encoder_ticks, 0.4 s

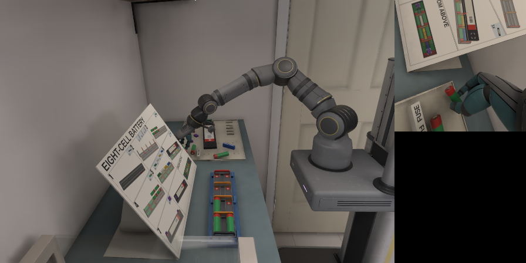R joints -131 -50 -124 87 -58 29 -2, 621 -68 902, 9 -22 -97, 92 40 0, 5, tips 13 26 104, 13 51 105, 6 37 57. Torso joints 511. Base. Camera 461 853 1389, 9 -91 -41, -100 -8 -6
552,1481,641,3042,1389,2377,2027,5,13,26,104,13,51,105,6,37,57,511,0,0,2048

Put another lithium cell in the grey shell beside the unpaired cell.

563,1489,664,3034,1405,2402,2011,0,14,40,100,15,38,101,6,37,54,511,0,0,2048
